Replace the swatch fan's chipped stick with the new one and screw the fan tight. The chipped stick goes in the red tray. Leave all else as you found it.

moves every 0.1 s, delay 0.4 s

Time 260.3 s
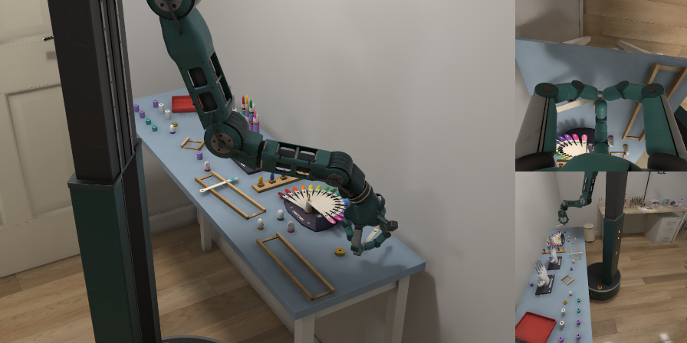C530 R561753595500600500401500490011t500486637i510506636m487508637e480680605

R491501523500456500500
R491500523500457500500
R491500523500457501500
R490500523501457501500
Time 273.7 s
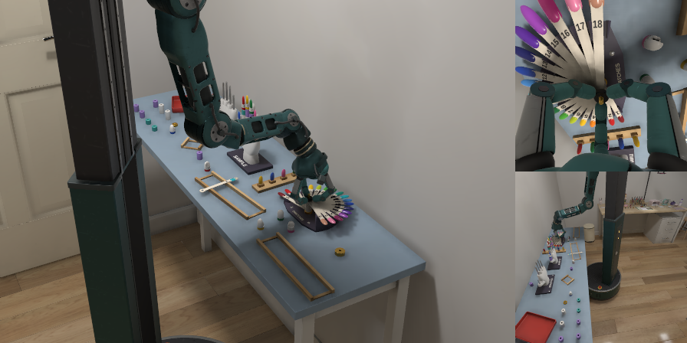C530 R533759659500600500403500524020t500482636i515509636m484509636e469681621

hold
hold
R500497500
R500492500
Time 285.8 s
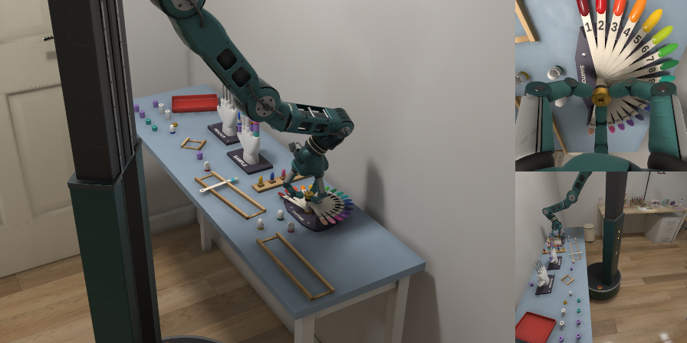C530 R533757659500600501599500510028t500478636i519511636m481511636e498669631

R499500500500441500500
R499500499500441499500
R499500499500441499500
R499500500500441499500
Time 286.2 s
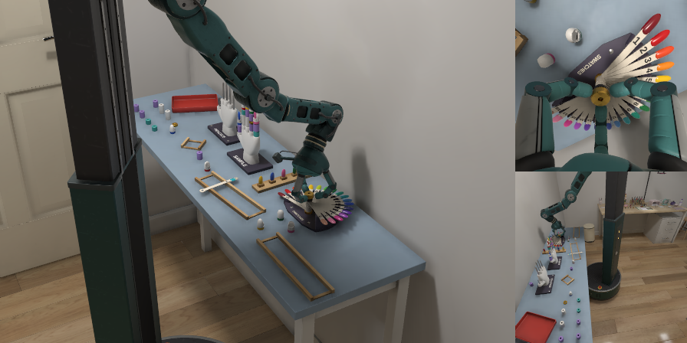C530 R533757659500600501555500584029t500477636i520511637m481511636e497667639

R500500500500442500500
R499500499500441500500
R499500499500441499500
R499500499500442499500t500502500i498499500m501499500
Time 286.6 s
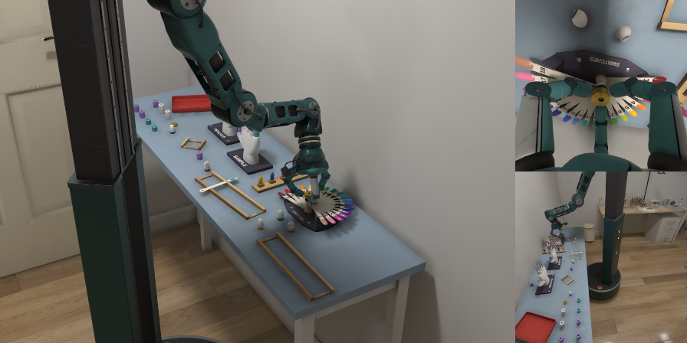C530 R533757659500600501469499595029t500477636i520511637m481511636e484675635

R500500500500447500500t500505500i495497500m504498500
R500500500501454500500
R500500500501460500500t500504500i495497499m504498500
R501500500501475499500t500499500i500500499m504498500
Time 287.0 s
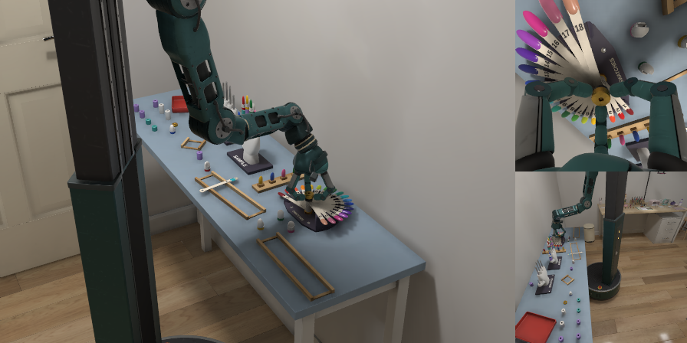C530 R533756659499600500407500537029t500477636i520511637m481511636e471681624

Rt500502498i495497496m504498497
Rt500506496i490494493m509495494
Rm509495493
hold
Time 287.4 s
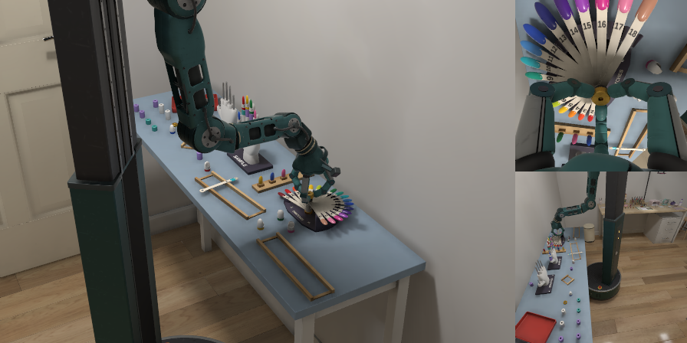C530 R533756659500600500404499473022t500481637i517510637m484509637e465682616

hold
R499500500500518500500
R499500500500536501500
R500500500500546501500t500506496
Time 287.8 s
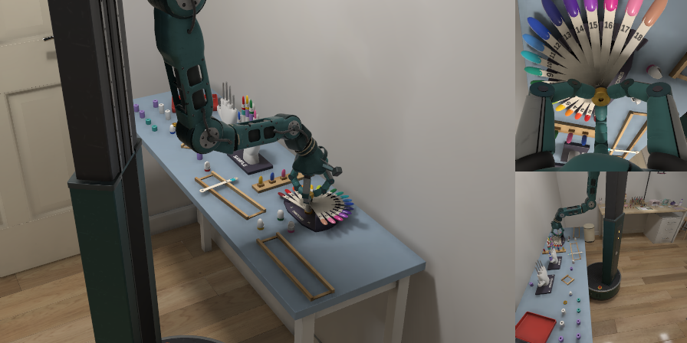C530 R533756659500600500405500470020t500481636i516509636m484509636e464683616

R500500500499553500500t500507496i489494493m510494493
R500500501499558500500t500507495i488493492m511493492
R500500501499559500500t500508495m512493491
R500500501499559500500
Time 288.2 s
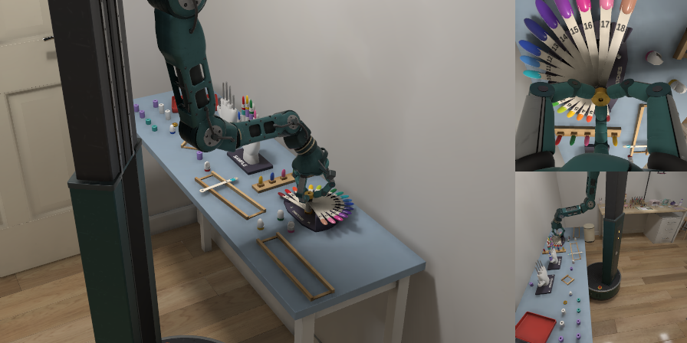C530 R533757659499600501400499503020t500481636i516509636m484509636e466682617

R500499500500559500500
R500499500500559501500
R500499500500559501500
R500499500500560501500
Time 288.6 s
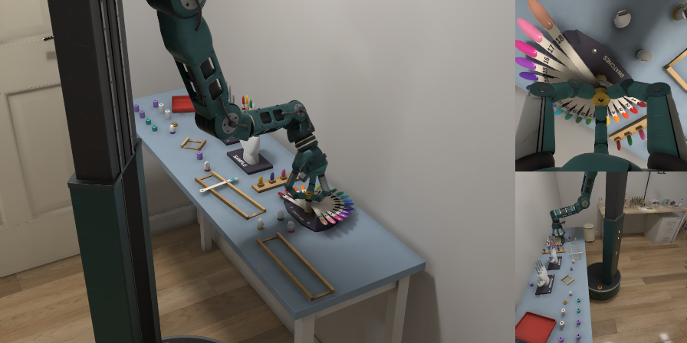C530 R533757659500600501437500578020t500482636i515509636m484509636e475679627

R500499500500560501500
R500499500500559501500
R500499500500559501500
R500499500501559501500
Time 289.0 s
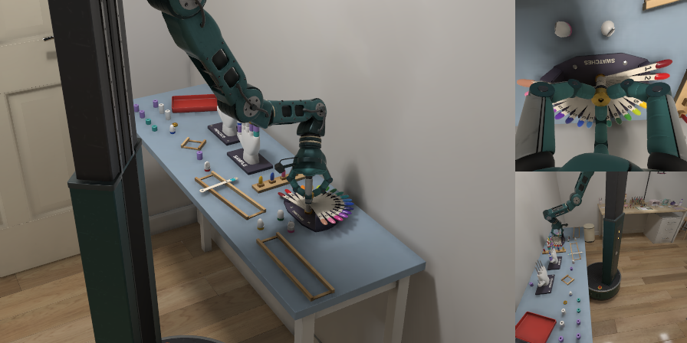C530 R533757659501600501520499598019t500482636i515509636m484509636e487673636

R500499500501559501500
R500499500500559500500
R500500500500559500500
R500500500501559500500
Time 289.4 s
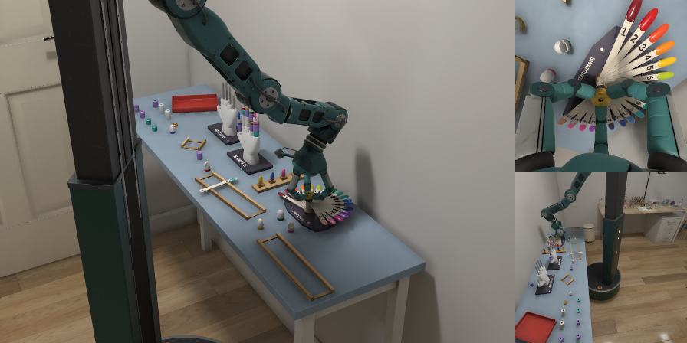C530 R533757659501600500589500546020t500482636i515509636m484509636e498667637

R500499499501559500500
R500500500501559500500
R500500500500559500500
R500500500500559500500
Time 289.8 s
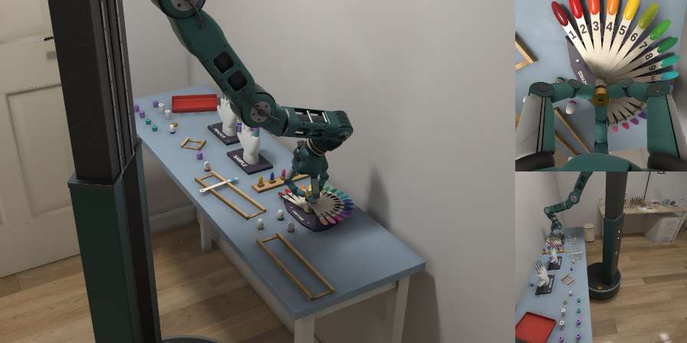C530 R533757659500600499592500460020t500482636i515509636m484509636e495672628

R499500500500559500500
R499499500500556499500t500505497i493496495m508495495
R499499500500550499500t500501499i498499499m502499499
R499500500500545500500t500499500i501500500m499500500
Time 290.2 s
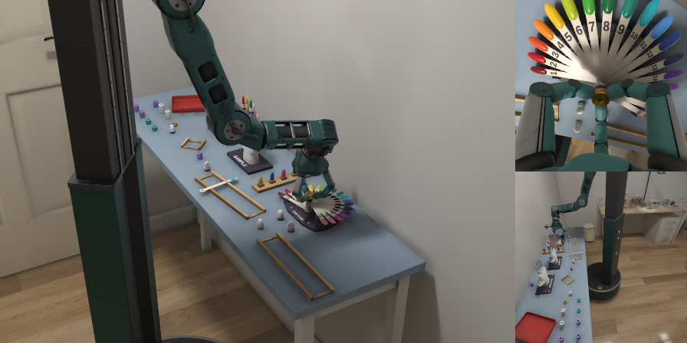C530 R533757659500600499527500404020t500482636i515509636m484509636e481679620

R499500500500533500500t500498500i501501500m499501500
R499500500500515499500t500498500i501501500m498501500
R500500500500494500500t500497499i502501499m498501499
R500501500500473500500
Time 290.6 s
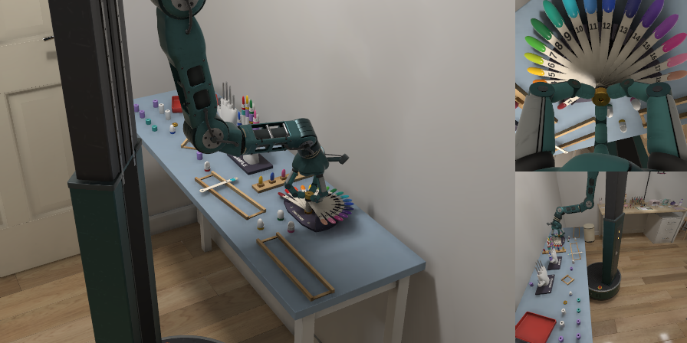C530 R533757659499600500450499413021t500481636i516509637m484509636e468682615

R500501500500460500500t500499500
R500500500500451500500i501501500m499500500
R501500500500445500500t500500501m499500501
R501500500500442500500
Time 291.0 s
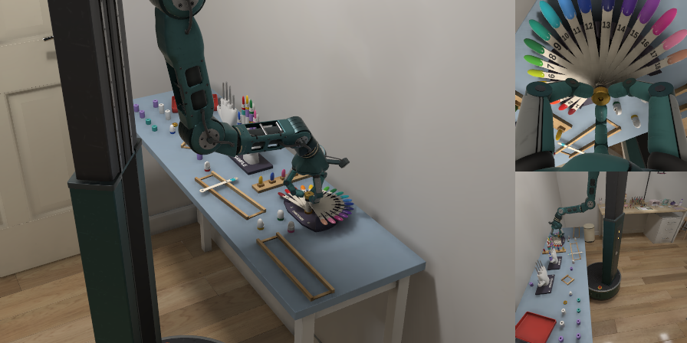C530 R533756659500600500441500419026t500478636i518510637m482511636e465682615

R501500500500441500500
R501500500500441500500
R501499500500441501500
R500499500499441501500
